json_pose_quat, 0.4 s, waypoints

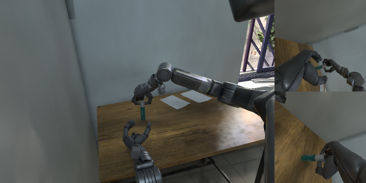R 610 -369 124, 20 -22 -95, 85 52 6, 9, tips 16 30 107, 18 62 108, 7 45 63, -10 43 56, -22 42 51. L 492 -176 158, 17 -95 28, -98 -13 15, 56, tips 15 -11 124, 23 -82 125, 7 -82 125, -10 -40 66, -21 -39 60. Camera 160 277 543, 54 -74 -40, -82 -56 -8
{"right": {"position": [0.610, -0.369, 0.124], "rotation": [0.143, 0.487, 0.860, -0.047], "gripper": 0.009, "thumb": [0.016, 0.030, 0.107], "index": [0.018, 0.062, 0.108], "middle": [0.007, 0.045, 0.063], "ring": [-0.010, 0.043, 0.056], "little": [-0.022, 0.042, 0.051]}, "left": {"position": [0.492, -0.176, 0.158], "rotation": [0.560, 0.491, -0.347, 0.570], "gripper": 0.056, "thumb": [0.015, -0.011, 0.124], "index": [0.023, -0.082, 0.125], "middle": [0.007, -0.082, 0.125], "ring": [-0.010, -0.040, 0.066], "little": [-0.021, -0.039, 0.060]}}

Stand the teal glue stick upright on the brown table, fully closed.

{"right": {"position": [0.615, -0.374, 0.088], "rotation": [0.164, 0.482, 0.858, -0.065], "gripper": 0.000, "thumb": [0.019, 0.046, 0.098], "index": [0.022, 0.044, 0.097], "little": [-0.021, 0.042, 0.051]}, "left": {"index": [0.023, -0.083, 0.125]}}
